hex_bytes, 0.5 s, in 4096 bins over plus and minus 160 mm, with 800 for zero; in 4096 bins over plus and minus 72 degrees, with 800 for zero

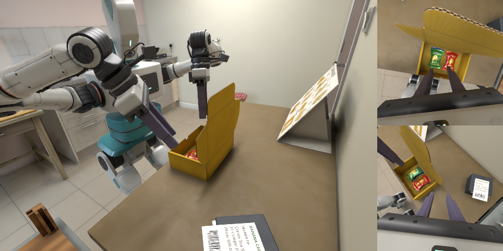R -63 239 406, 46 87 16, 18 9 -98, 40. L 37 280 642, 0 98 -19, -19 -18 -96, 44. Camera 451, -3 45 89, 100 7 0

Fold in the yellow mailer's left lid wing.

83E91594E9A48A54F4B04AE74485B973A6794F2A81
